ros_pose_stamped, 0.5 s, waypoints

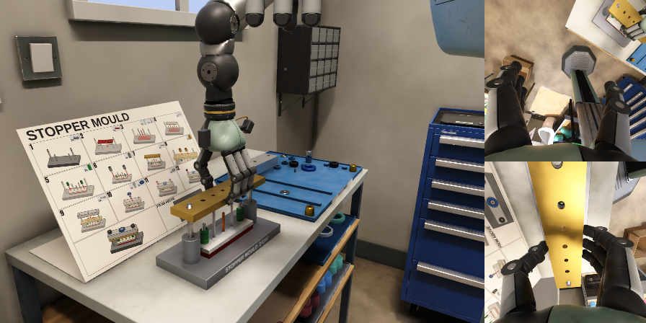R 499 -37 134, -3 2 -100, -90 44 3, 50, tips 0 -35 145, 23 33 147, 0 33 147, -23 33 147. L 372 242 446, 0 0 -100, 0 -100 0, 126, tips 0 76 145, 23 -74 147, 0 -74 147, -23 -74 147. Base. Camera 355 640 418, 15 -94 -31, -99 -15 1
right_pose: {position: {x: 0.4985, y: -0.0365, z: 0.1335}, orientation: {x: 0.528, y: -0.849, z: -0.015, w: 0.009}}
right_gripper: {position: 0.0497}
right_thumb: {thumb_x: 0.0000, thumb_y: -0.0347, thumb_z: 0.1446}
right_index: {index_x: 0.0230, index_y: 0.0328, index_z: 0.1468}
right_middle: {middle_x: 0.0000, middle_y: 0.0327, middle_z: 0.1468}
right_ring: {ring_x: -0.0230, ring_y: 0.0326, ring_z: 0.1467}
left_pose: {position: {x: 0.3724, y: 0.2418, z: 0.4458}, orientation: {x: 1.000, y: 0.000, z: -0.001, w: 0.001}}
left_gripper: {position: 0.1261}
left_thumb: {thumb_x: 0.0000, thumb_y: 0.0757, thumb_z: 0.1449}
left_index: {index_x: 0.0230, index_y: -0.0740, index_z: 0.1466}
left_middle: {middle_x: 0.0000, middle_y: -0.0740, middle_z: 0.1466}
left_ring: {ring_x: -0.0230, ring_y: -0.0740, ring_z: 0.1466}
base: {forward: 0.0000, left: 0.0000, turn_left: 0.000}

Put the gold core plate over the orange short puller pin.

right_pose: {position: {x: 0.4989, y: -0.0370, z: 0.0905}, orientation: {x: 0.528, y: -0.849, z: -0.014, w: 0.008}}
right_gripper: {position: 0.0347}
right_thumb: {thumb_x: 0.0000, thumb_y: -0.0026, thumb_z: 0.1336}
right_index: {index_x: 0.0230, index_y: 0.0141, index_z: 0.1427}
right_middle: {middle_x: 0.0000, middle_y: 0.0140, middle_z: 0.1427}
right_ring: {ring_x: -0.0230, ring_y: 0.0139, ring_z: 0.1425}
left_pose: {position: {x: 0.3726, y: 0.2416, z: 0.4459}, orientation: {x: 1.000, y: 0.000, z: -0.001, w: 0.001}}
base: {forward: 0.0001, left: 0.0001, turn_left: 0.000}
